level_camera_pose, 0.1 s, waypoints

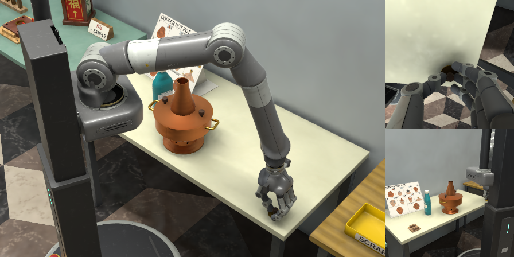R 283 1506 1388, 8 99 -6, 80 -10 -59, 14, tips 0 -19 175, 30 13 177, 0 19 178, -30 14 177. Base. Camera 1546, 0 64 77, 100 0 0
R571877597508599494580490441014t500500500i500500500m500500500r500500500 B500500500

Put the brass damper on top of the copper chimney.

R570870598507600495580491441000t500503499i500499500m500494498r500499499
